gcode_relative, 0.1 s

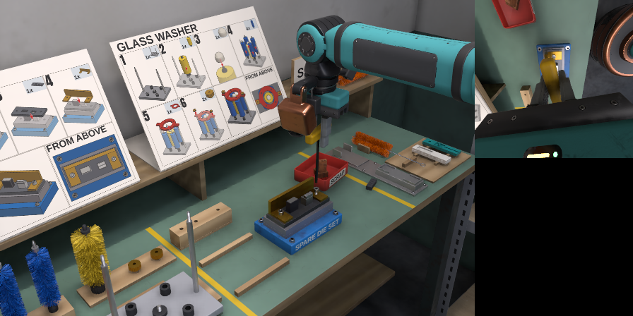R 702 -34 212, 0 0 -100, -97 -22 0, 19. Camera 19 713 749, 69 -53 -50, -62 -78 -4

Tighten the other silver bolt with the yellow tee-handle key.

G91 G1 X0.5 Y-0.2 Z-1.8 A-0.2 B-0.1 C7.4 S0.5
